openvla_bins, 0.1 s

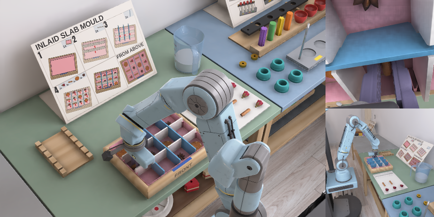R -89 173 1522, -1 70 71, 65 54 -53, 13. Base. Camera 2014, 0 -70 -71

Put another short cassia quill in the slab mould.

128 125 125 128 128 128 45 128 128 128
